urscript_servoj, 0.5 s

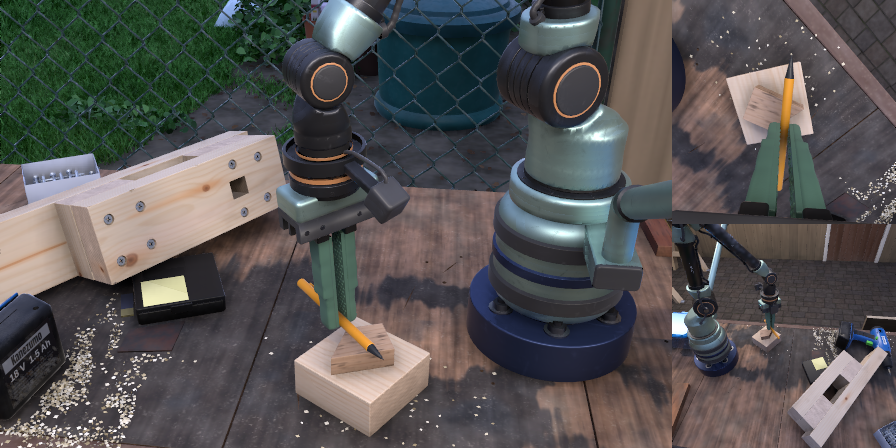R joints -31 0 142 42 82, 215 130 99, -6 -4 -100, 77 63 -7, 8. Camera 132 721 526, 12 -86 -49, -99 -14 -1
servoj([-0.5435, -0.0076, 2.4819, 0.7381, 1.4262])
rq_move(231)

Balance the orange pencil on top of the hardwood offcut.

servoj([-0.5911, -0.0131, 2.5552, 0.6776, 1.4665])
rq_move(255)
